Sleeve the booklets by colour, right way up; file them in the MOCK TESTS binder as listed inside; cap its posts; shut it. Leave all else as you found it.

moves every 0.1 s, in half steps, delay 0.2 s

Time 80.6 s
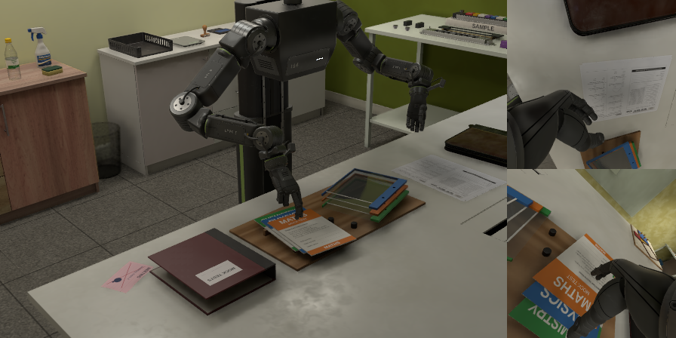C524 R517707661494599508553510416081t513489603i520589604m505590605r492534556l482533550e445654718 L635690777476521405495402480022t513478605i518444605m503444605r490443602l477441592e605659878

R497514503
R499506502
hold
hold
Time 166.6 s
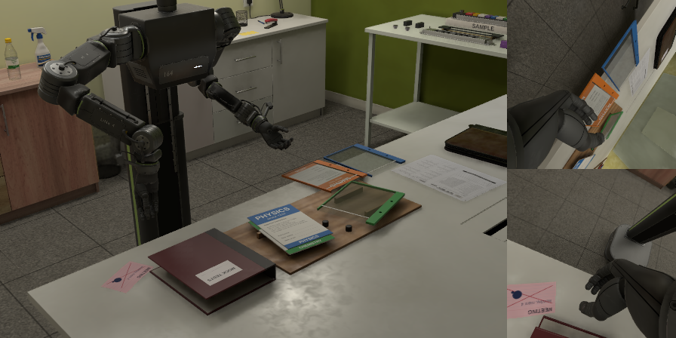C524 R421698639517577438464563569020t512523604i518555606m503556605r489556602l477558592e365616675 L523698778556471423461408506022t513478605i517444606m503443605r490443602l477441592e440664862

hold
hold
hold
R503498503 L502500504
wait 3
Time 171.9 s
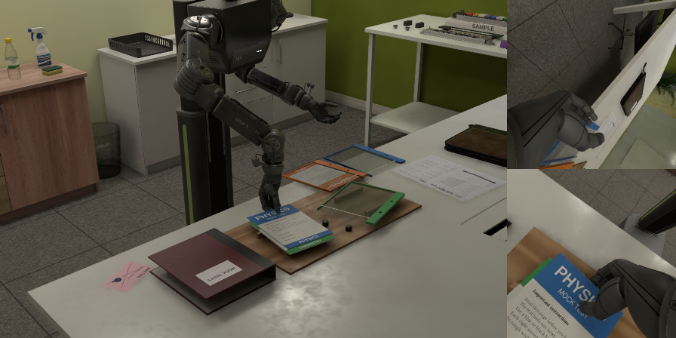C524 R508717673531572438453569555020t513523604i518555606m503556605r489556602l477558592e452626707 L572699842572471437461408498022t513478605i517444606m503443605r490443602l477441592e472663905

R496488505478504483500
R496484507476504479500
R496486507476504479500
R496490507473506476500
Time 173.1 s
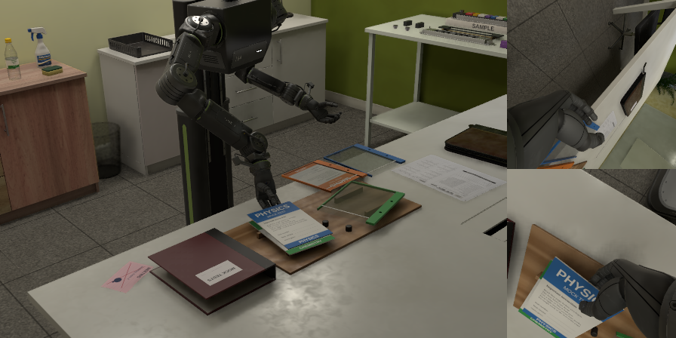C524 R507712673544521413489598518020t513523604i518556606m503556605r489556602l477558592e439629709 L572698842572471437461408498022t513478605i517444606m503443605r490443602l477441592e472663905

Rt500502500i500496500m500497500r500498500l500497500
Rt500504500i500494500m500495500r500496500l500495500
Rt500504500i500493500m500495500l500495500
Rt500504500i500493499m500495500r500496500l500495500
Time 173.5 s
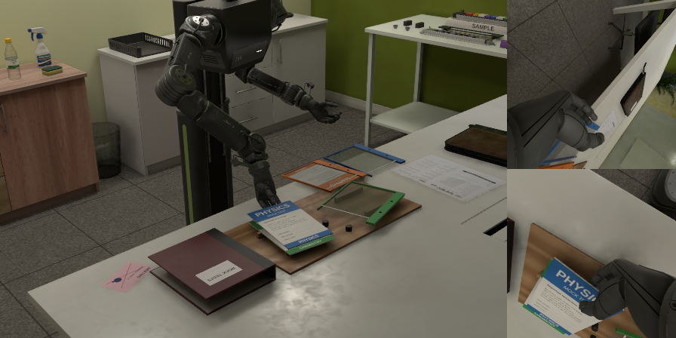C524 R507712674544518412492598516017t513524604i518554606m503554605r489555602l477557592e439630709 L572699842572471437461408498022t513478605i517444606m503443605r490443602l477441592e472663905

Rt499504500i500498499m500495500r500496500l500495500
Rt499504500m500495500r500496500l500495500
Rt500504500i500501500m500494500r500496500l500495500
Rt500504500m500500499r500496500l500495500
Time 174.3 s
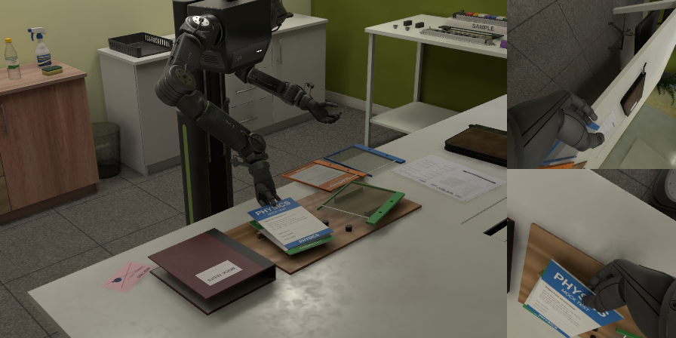C524 R507712674544518412492598516002t513533605i518549605m503547605r489546602l477545592e439630709 L572699842572471437461408498022t513478605i517444606m503443605r490443602l477441592e472663905

Rt507538471i499478488m501486492r502493497
Rt506536473i499476487m501485492
Rr501494497
hold
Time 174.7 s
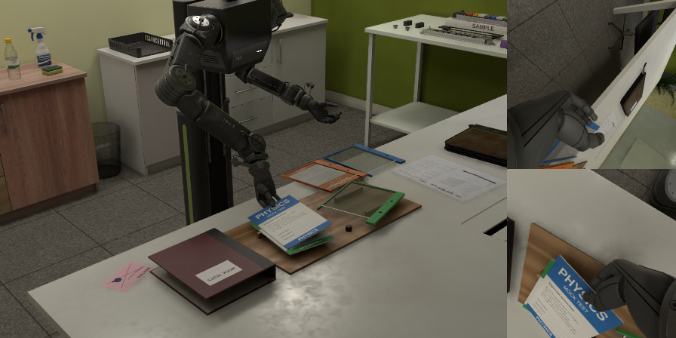C524 R507712674545518412492598515000t515538603i517547605m505545605r490543602l478542591e439630709 L572698842572471437461408498022t513478605i517444606m503443605r490443602l477441592e472663905

Rt504536473
hold
R500496503498500499500 L498500499500502503500
R500478503491500495500 L497506482502508510500
R499460502484500491500 L496512462504514520500e587498570
R500448503478500486500 L494516449506518527500e620498581
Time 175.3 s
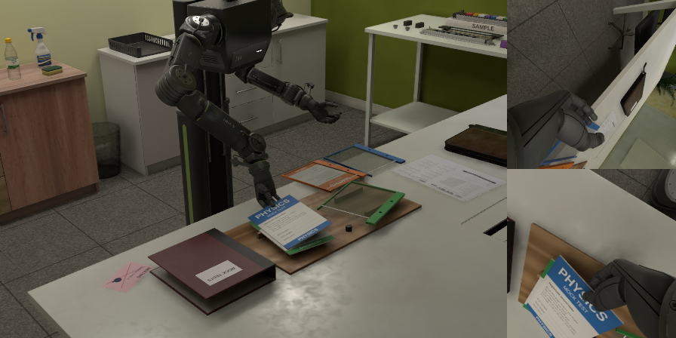C524 R507712674544517412492598515000t514537603i518547605m504544605r490542602l478542591e439630709 L572699842572471437461408498022t513478605i517444606m503443605r490443602l477441592e473663906

R500446503473500485500 L491520447508522531500e637496574
R500450503471500485500m501486491r500498499 L489520445509522532500
R499456502472498486500 L490520444509524532500
R499462502476494487500 L490520444511524530500
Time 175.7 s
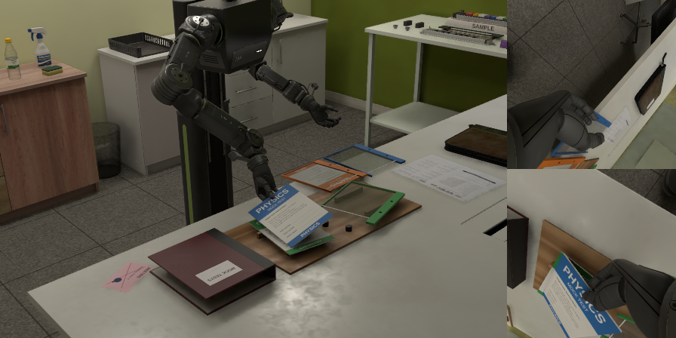C524 R507704674545505411498600504000t515537603i518547605m504543605r490539600l478542591e436629709 L570701834569483429474403498022t513478605i517444606m503443605r490443602l477441592e490663917

R499466502482490490500t502536473m501487492 L490518444511524530500
R502466504488482492500 L490518444508522531500
R503464503494476495500i499476486m501487492r500500501 L492518448508522531500
R503460503498468496500 L495512464506516521500
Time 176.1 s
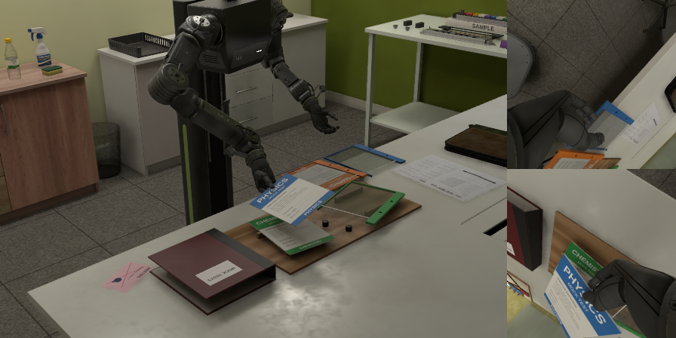C524 R507697674548489413506599490000t515537603i517547605m503543605r490539600l478542591e433629710 L569706823560500420492400495022t513478605i517444606m503443605r490443602l477441592e513664921

R503458503501462498500
R503456503504458501500t501536474r501498499
R503456503506456502500r501496498
R503460503506456502500
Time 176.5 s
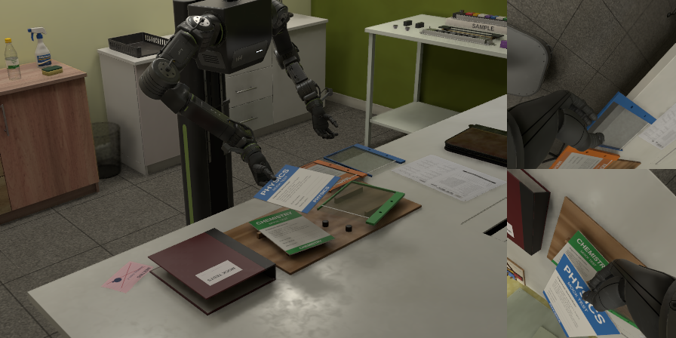C524 R508690674562486423510599490000t515537603i517547605m504543605r490539601l478542591e426625711 L567709816552510415505401491022t513478605i517444606m503443605r490443602l477441592e527664919

R503462503507458501500
R502466504506462502500
R500468506504464501500
R498472506504466501500
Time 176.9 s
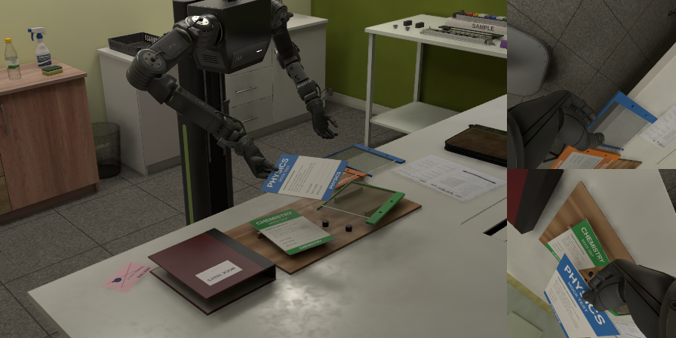C524 R509684675580490441510599497000t515537603i517547605m504543605r490538601l478542591e417619713 L567708815551511415505401491022t513478605i517444606m503443605r490443602l477441592e527664919

R496474507503468503500
R496476510502466501500t500535475
R495476512502464501500
R491478513502462501500
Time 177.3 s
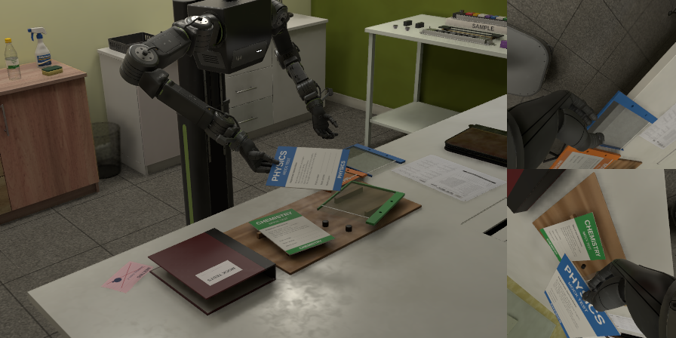C524 R510679676592494461508600503000t515537603i517547605m504543605r490538601l478542591e412615715 L567708815551511415505401491022t513478605i517444606m503443605r490443602l477441592e528664919

R488482516502464501500
R483486522501464498500
R478492526498464496500
R467502535497466492500
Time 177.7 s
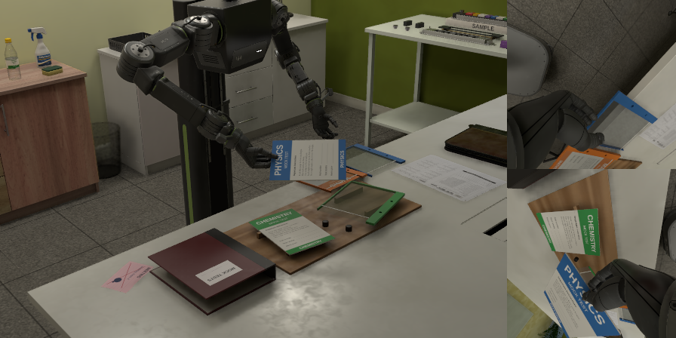C524 R509676679598495480506600506000t515537603i517547605m504543605r490538601l478542591e410614716 L567708815551511415505401491022t513478605i517444606m503443605r490443602l477441592e527664919

R459514544496468489500t499535475
R448530553496472483500
R440542557494478479500
R433552561494484476500
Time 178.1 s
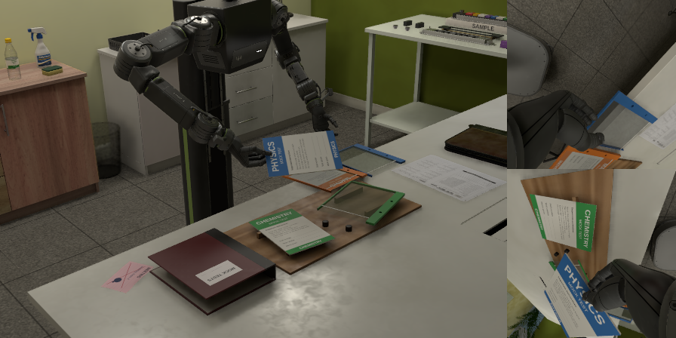C524 R504677685600492501508599506000t515537603i517547605m504543605r490538601l478542591e407613718 L567708815551511415505401491022t513478605i517444606m503443605r490443602l477441592e527664919

R435554560493490475500
R452538543494494482500
hold
R493504508
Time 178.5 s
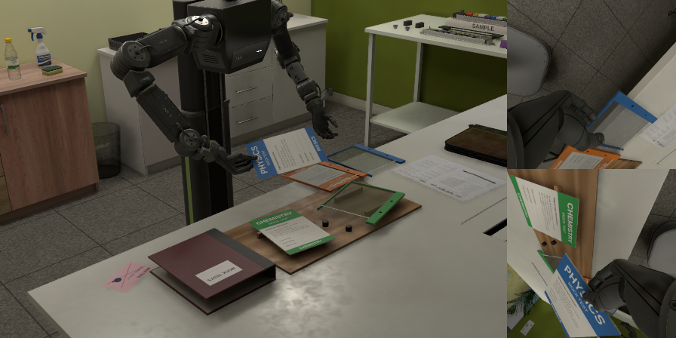C524 R493685696597479512520598505000t515537603i517547605m504543605r490538601l478542591e406614719 L567708815551511415505401491022t513478605i517444606m503443605r490443602l477441592e528664919

Rt498535475i499476486m501486491
hold
L500504500
L505524494495500496500
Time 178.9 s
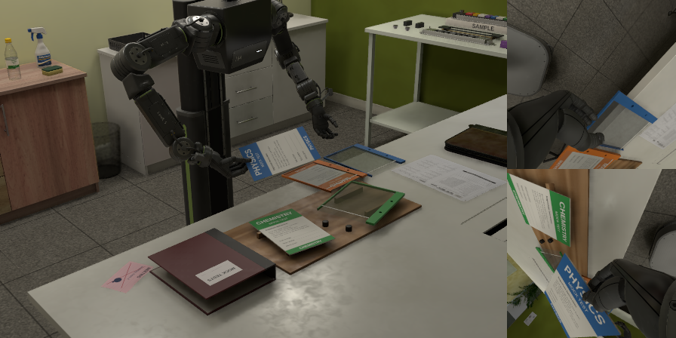C524 R490688698596476514524597504000t514537603i517547605m504543605r490538601l478542591e406615719 L567708815551511415505401491022t513478605i517444606m503443605r490443602l477441592e527664919

Ri498477488 L512548486491500495500
L517564480490500494500
L518568479490500494500e474538459
L519556475491500495500
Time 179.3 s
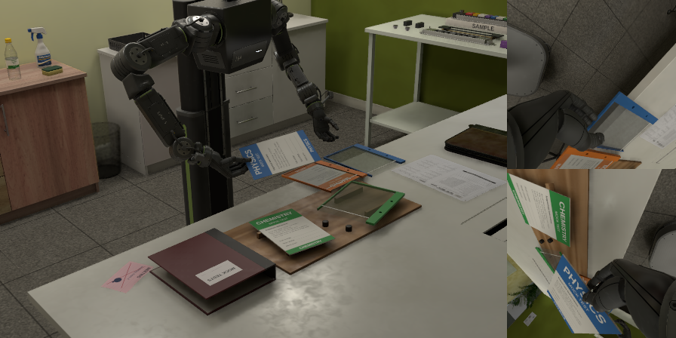C524 R490688698596476514524597504000t514536603i518547605m503542604r490538601l478542591e406615719 L568712814551508415504400493022t513478605i517444606m503443605r490443602l477441592e526666917

L521540470493500496500
L523524464
L526512461
L525504459
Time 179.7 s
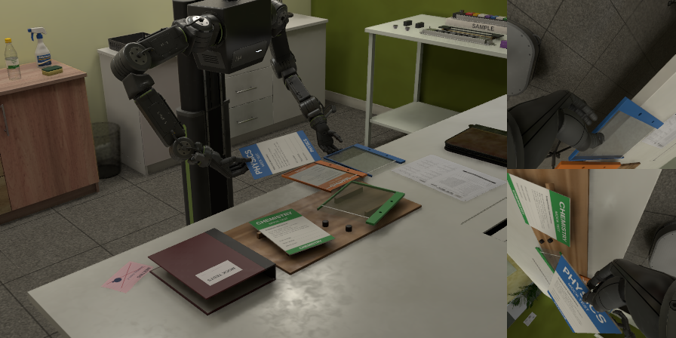C524 R490688698596476514524597504000t514536603i518547605m503542604r490538601l478542591e406615719 L572722809552501414500400499022t513478605i517444606m503443605r490443602l477441592e523672910

L524502463e536510468
L517500475e530504478
Le519500490
hold
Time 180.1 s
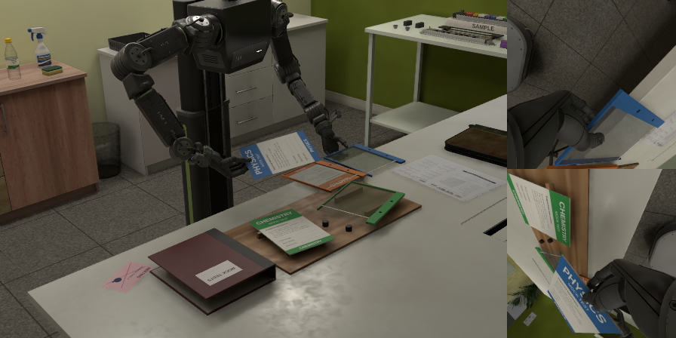C524 R490688698596476514524597504000t514536603i518547605m503542604r490538601l478542591e406615719 L576724802552500414500400500022t513478605i517444606m503443605r490443602l477441592e528675903

Lt500496500i501504500m500503500r500503500l500503500
Lt500494500i501507500m500505500r500505500l500505500
Lt500494500i500507500m500505500r500505500l500505500
Lt500494500i500507500m500505500r500505500l500506500
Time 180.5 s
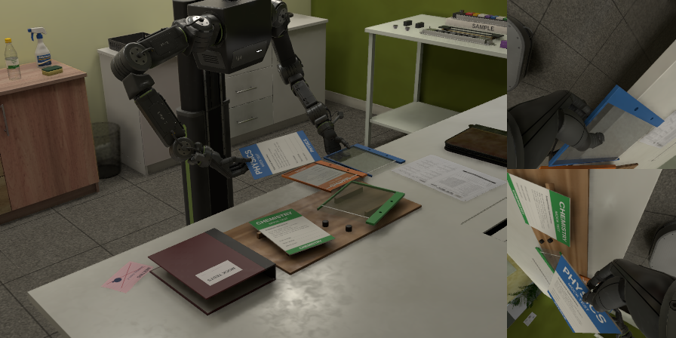C524 R490688698596476514524597504000t514536603i518547605m503542604r490538601l478542591e406615719 L577724800552500414500400500018t513476605i518446606m503445605r490445602l477443592e530675902

Lt500495500i500507500m500505500r500505500l500506500
Lt500495500i500507499m500505500r500505500l500506500
Lt500499500i500503499m500506500r500505500l500506500
Lm500506500r500505500l500505500
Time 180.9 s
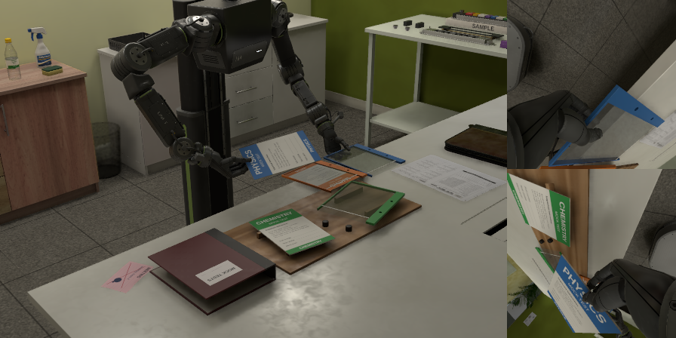C524 R490688698596476514524597504000t514536603i518547605m503542604r490538601l478542591e406615719 L577724800552500414500400500006t513471605i518453607m503450606r490450602l477449592e530675902

Lt501488496i499508497m501502498r500508500l500506500
Lt503469486i498517493m501505496r500506500
Lt506456472i497524488m501509494r501506497
Lt508454467i497525486m501510495r502509496l502504498
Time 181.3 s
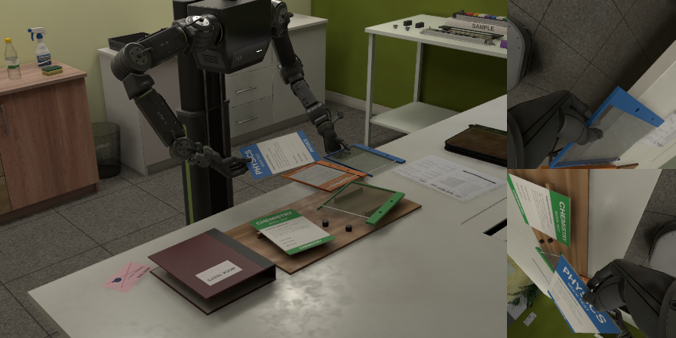C524 R490688698596476514524597504000t514536603i518547605m503542604r490538601l478542591e406615719 L577724800552500414500400500004t513472605i518455606m503455606r489456603l477456592e530675902

Li497526485r502509495l502505498
Lr501508496l502504498
Lt507455468m498509495
hold
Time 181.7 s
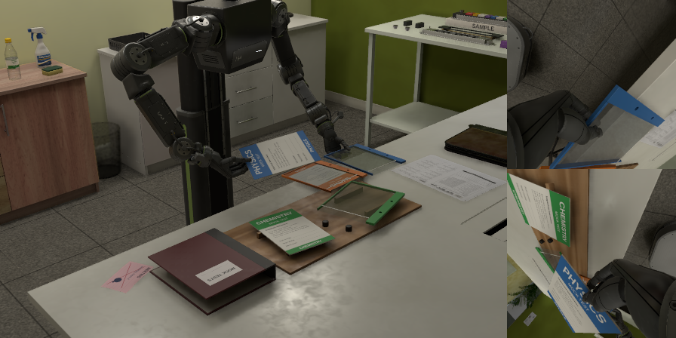C524 R490688698596476514524597504000t514536603i518547605m503542604r490538601l478542591e406615719 L577724800551500414500400500001t514470605i518456606m506456604r489457603l477458592e530675902

hold
R523492498490490499500 L502478501503500505500t507455468m500508495r502509496
R548486494480480499500 L500452500508500507500
R568482492472474499500 L504422495
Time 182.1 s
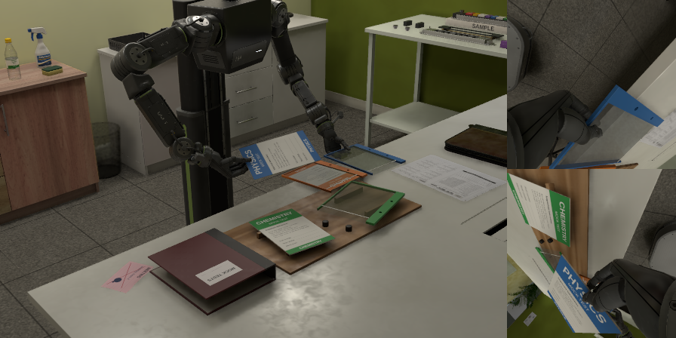C524 R490688698596476514524597504000t514536603i518547605m503542604r490538601l478542591e406615719 L577724800552500414499400499001t513470605i518457606m503456604r488457603l476458592e530676902

R572482491470474501500 L508402491499500502500i497528484m501508496l501501500
R572482491470472501500 L509390489494502498500t505457469i497530483r503507497l499500500
R572482491470472501500 L512388492490504496500e535474517
R570480492472472499500 L520410507488514495500e545456531
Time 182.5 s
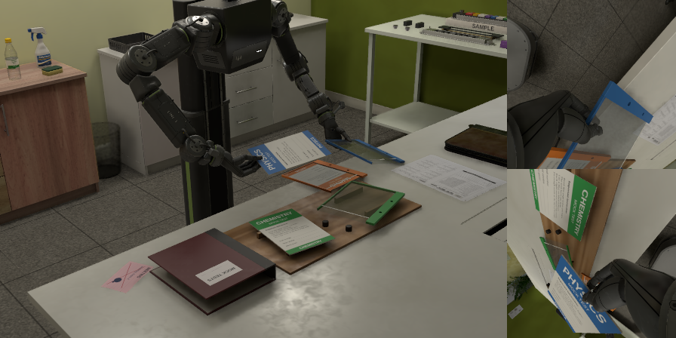C524 R499686697593479530524597494000t514536604i518547605m503542604r490538601l478542591e411617716 L578713799552504415502400496000t515468604i518454607m503457604r488461602l478461591e536672904

R572480491472474499500 L530438526485524495500t503457469i497531482r501505497
R570480492472474499500 L537462546485532495500
R572480494470474501500 L541474560484536497500
R570480492472474502500 L541480562486538498500e591358545
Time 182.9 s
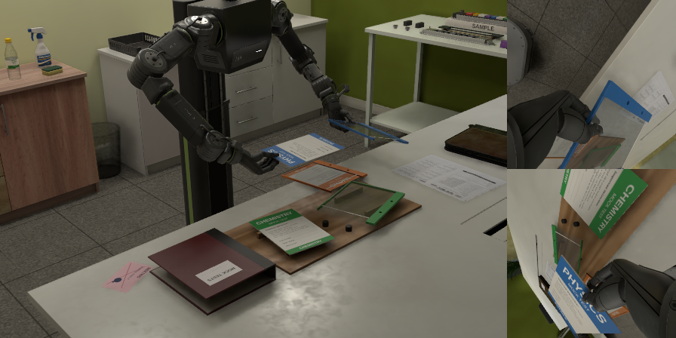C524 R512683696586486549526595481000t514536604i518546605m503542604r490538601l478542591e420619712 L581696799545498411500400502000t516468604i518454607m504457604r490461602l477461591e544664909

R568480492473474500500 L541482560487538499500e595352522
R559484493476478500500 L539484547490534499500
R549486495480482499500 L537488540493528499500
R542488497482484500500 L531490532496524499500t502457470m500507497
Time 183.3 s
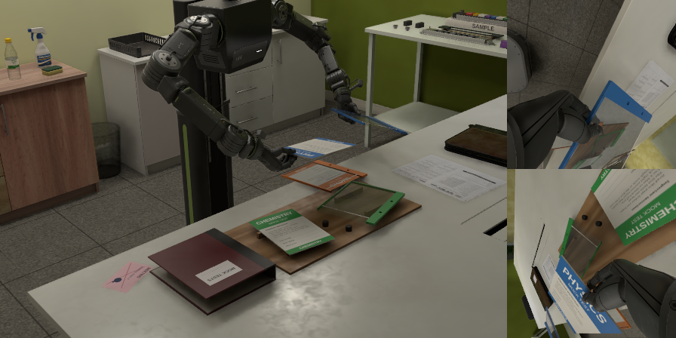C524 R524680694577497564530590469000t514536604i518546605m503542604r490538601l478542591e431619708 L587692808524490403500401511000t516468604i518454607m504457604r490461602l477461591e559642918

R534488498486486501500 L527492524498524499500
R520492499492492501500 L526494510500532497500
R508496499 L528498495501538496500
L527500478505542494500
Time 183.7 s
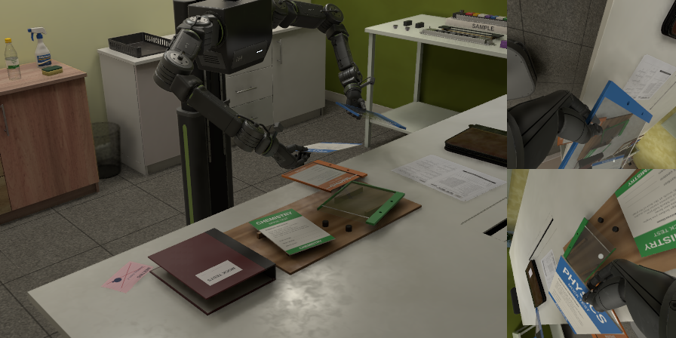C524 R532679694569505572533587463000t514536604i518546605m503542604r490538601l478542591e439619707 L593690814508486401502401514000t515468604i518454607m502457604r490461602l477461591e570626915

L525502466508540491500t501458470
L521502455508538488500
L519504445506536487500
L518506434507538485500
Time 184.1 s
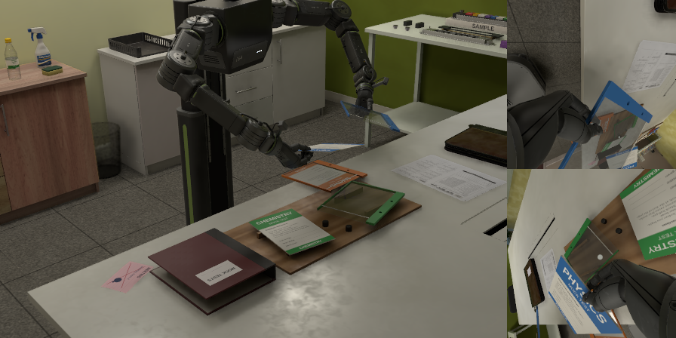C524 R534678693568506573533586462000t514536604i518546605m503542604r490538601l478542591e440619707 L597690811484488402502401512000t515468604i518454607m502457605r490461602l477461591e577622906

L517508425507538482500
L517508417507540480500
L515510412507538480500
L514508411507538480500
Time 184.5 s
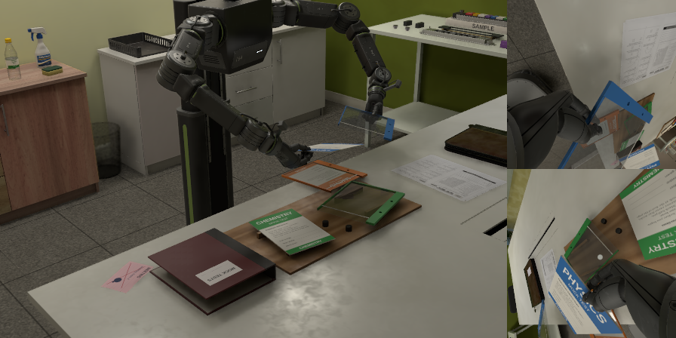C524 R534678693568506573533586462000t514536604i518546605m503542604r490538601l478542591e440619707 L600692800461495408496400508000t515468604i518454607m502457605r490461602l477461591e583622891

L510508424507532482500t500458470
L505504451504520490500
hold
hold
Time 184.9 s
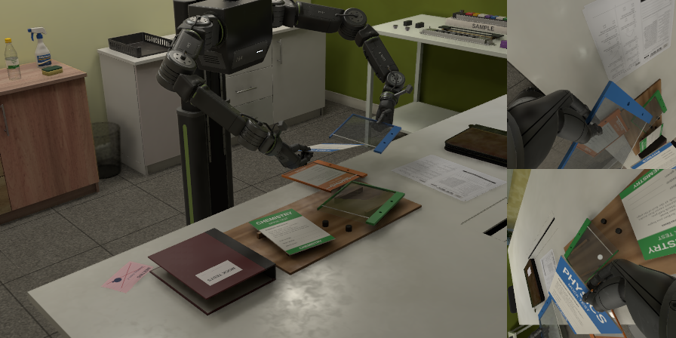C524 R534679693568506573533586462000t514536604i518546605m503542604r490538601l478542591e440619707 L602694785440505420485401505000t515468604i518454607m502457605r490461602l477461591e587624871

Ri498477486m502486491r501496498
hold
B500500497
B499502485
